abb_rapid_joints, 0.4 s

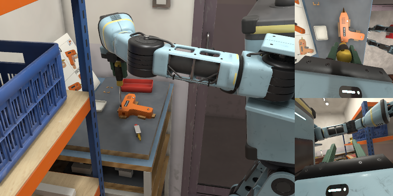R joints 6 19 -30 129 -58 42 -86, 259 10 1134, 6 87 48, 100 -9 3, 52. L joints 104 14 -92 62 -79 84 -43, 568 58 1074, -1 -18 -98, -100 2 1, 34. Torso joints 508. Base. Camera 16 989 1571, 37 -79 -49, -91 -42 0
T_ROB_R: MoveAbsJ [5.5,19.4,-29.6,129.4,-57.6,41.8,-86.1], vmax, fine, tool0;
T_ROB_R: g_MoveTo 51.9;
T_ROB_L: MoveAbsJ [103.6,13.9,-91.6,61.7,-79.1,83.9,-43.3], vmax, fine, tool0;
T_ROB_L: g_MoveTo 34.0;
Set_torso [508.3];
Set_base [0.0,0.0,0.0];

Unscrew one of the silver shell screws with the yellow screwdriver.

T_ROB_R: MoveAbsJ [5.7,19.4,-29.6,129.7,-57.8,41.6,-86.0], vmax, fine, tool0;
T_ROB_L: MoveAbsJ [107.4,16.3,-97.5,71.0,-83.5,76.9,13.0], vmax, fine, tool0;
T_ROB_L: g_MoveTo 0.0;
Set_torso [507.4];
Set_base [0.0,0.1,0.0];
